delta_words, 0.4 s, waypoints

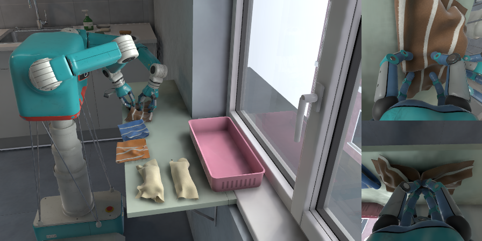R -258 725 1542, 39 92 5, 53 -27 80, 1, tips 0 -9 125, 9 0 125, 0 5 124, -6 0 123. L -193 747 1554, -37 93 -6, -54 -26 -80, 52, tips 0 33 123, 32 0 123, 0 -32 123, -34 0 123. Base. Camera 768, 0 47 88, 100 1 0

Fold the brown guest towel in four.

R right 0 close 1t500532476i461500464m500464465r537500465 L right 2 down 3 away 1 tipaway 0 close 15t500490499i493500500m500507500r507500500 B500500500
